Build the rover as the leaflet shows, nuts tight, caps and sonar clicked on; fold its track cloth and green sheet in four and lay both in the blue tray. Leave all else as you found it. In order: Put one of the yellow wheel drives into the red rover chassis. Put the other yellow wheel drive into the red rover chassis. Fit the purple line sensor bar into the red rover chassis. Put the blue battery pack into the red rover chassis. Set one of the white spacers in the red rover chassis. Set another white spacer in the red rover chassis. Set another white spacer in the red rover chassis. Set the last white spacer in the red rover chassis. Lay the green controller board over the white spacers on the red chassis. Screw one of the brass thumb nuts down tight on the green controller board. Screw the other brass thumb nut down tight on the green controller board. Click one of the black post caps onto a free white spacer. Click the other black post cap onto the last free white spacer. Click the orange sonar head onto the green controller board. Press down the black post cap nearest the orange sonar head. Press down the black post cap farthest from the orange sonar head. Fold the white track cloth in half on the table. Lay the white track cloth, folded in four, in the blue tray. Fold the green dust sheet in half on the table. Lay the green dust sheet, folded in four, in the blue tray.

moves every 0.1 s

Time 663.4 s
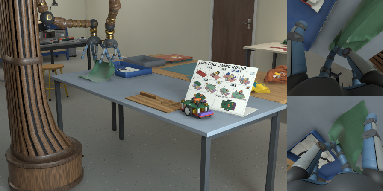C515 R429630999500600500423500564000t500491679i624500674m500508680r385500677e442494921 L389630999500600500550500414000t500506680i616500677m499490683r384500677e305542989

R494502495 L493502495
R491504492i505500497 L490505493
R488506490 L488506491
R486507489 L486507489
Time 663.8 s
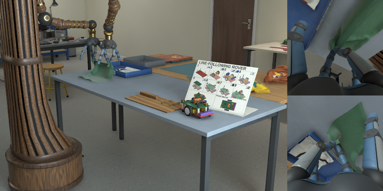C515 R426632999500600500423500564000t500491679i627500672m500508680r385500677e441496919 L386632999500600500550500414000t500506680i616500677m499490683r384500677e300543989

R485508488 L485508488
R485508488e497505497 L485509487
R485509488e497505498 L485509488
R485509488e497505497 L485509489
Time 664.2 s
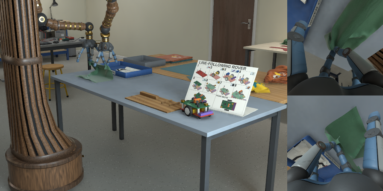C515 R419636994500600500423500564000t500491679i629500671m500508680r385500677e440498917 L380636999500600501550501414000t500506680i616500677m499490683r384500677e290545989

R485509488 L485509488
R486509488 L485510488
R485510488 L485510488
R485510488 L486510489
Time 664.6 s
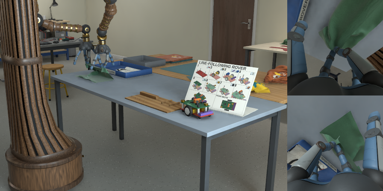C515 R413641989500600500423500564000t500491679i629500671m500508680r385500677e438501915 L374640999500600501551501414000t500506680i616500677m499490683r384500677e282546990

R486510488 L486511489
R486510488 L486511489
R486511488 L487511489
R486511488 L487511489
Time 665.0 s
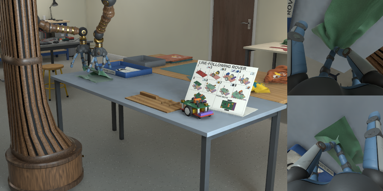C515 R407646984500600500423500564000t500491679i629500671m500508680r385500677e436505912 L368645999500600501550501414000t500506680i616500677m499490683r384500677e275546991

R486512488 L487511489
R487512489 L487512490
R488512489 L487512490
R488511490 L488512491t500474482
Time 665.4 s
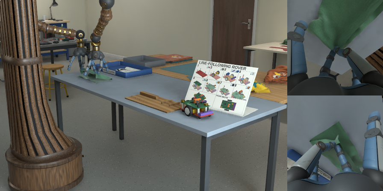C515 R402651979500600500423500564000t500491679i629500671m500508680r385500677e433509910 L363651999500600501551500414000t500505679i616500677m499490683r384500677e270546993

R489510491 L489511491
R491508493 L492508493
R494506495 L494505496
R497502497 L497502498
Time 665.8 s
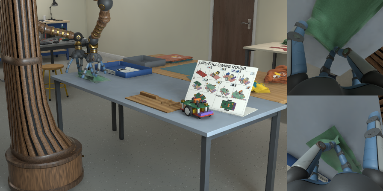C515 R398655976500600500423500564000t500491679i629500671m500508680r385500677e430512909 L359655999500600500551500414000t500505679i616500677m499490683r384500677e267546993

hold
hold
hold
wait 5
R499501499 L498501498
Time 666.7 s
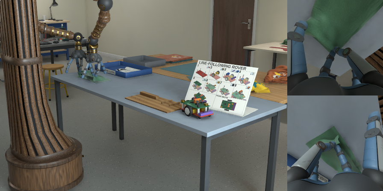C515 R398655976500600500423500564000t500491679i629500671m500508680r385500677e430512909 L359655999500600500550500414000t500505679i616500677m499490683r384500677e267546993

R497502498 L497502498
R496504497 L496504497
R496505496 L495505496
R495506497 L496506497
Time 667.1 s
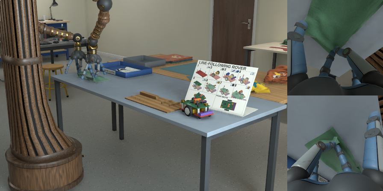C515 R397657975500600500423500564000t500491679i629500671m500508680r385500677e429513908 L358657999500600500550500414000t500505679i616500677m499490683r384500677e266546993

R495506498e496502505 L497507497
R495507500 L500507496
R495508503 L502507494
R494508505 L503507493
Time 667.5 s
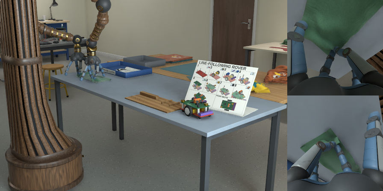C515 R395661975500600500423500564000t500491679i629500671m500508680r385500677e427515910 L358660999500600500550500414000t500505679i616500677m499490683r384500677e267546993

R493506506 L504507493
R493505505 L504505493
R495504504 L503504494
hold
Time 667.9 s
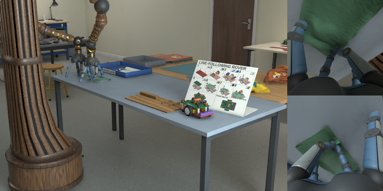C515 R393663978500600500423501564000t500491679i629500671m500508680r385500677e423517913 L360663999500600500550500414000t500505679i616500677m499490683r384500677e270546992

hold
R499499500
hold
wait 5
R504500494 L494501505
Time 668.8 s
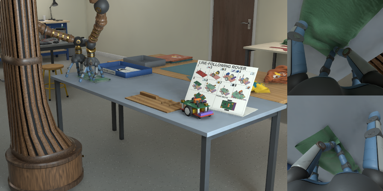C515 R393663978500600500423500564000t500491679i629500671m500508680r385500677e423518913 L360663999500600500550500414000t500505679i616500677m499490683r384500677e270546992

R508500489 L490501510
R507500491 L491501509
R503500495 L495501505
R501501498 L497502502
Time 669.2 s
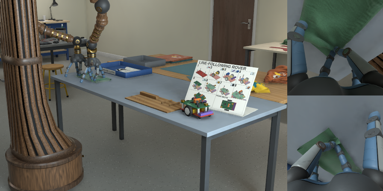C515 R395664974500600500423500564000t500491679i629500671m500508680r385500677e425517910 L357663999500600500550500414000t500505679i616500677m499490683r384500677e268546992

Re497504495 L497503502
R500501500e495507491
R500501499e494506492 L497503501
R499502499500500500500e495504496
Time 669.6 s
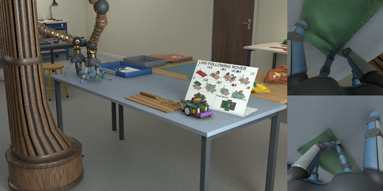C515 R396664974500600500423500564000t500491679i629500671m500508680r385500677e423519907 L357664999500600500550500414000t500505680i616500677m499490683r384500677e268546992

L498503501
R499502499 L498504501
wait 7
R499503499
L498504501
hold
hold
Lt500505500i507500495m501494502r493500496
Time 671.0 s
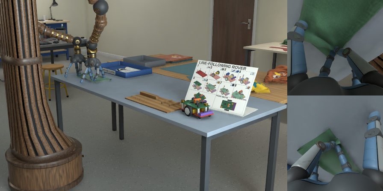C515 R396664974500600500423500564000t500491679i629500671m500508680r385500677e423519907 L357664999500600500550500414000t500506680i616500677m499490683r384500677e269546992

Li509500495r491500495
Lt500503499i510500494m502494501r491500495
Li511500493m503494501r491500494
L498503500i510500494m505494501r492500494
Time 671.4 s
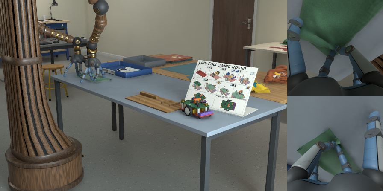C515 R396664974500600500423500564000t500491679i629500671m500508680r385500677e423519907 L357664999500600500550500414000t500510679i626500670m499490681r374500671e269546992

Li510500493m505494501r492500494
Li509500493m506494501r491500493
Li507500494r490500493
Lm503494501
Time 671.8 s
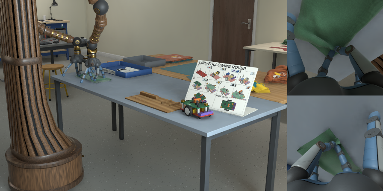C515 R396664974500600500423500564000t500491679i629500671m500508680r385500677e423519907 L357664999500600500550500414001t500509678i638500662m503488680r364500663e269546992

Lm500494501
Lm497494501
Lm494494501
Rt500507494i505500496m500488492r494500496 Lm493494501
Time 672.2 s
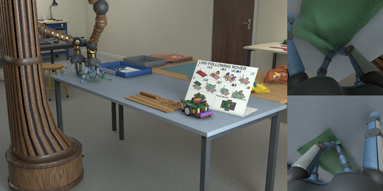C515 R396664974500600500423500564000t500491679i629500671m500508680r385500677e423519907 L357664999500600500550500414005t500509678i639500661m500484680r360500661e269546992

Rt500492500m500504500r492500495 Lm493494500
Ri505500496m500503500r491500495 Lm496494500
Rt500492500m500502500r489500494 Lm501494500
R500502499t500491500i505500496r490500494 Lm504494500
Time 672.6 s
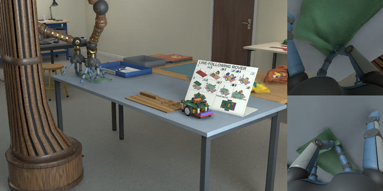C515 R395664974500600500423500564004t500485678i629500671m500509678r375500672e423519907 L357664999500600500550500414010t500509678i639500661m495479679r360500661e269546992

Rt500491500r492500494 Lm505494500
Rt500490500r493500494 Lm503494500
Rt500490500i505500496r492500494 Lm501494500
Rt500490499r492500494 Lm500494500
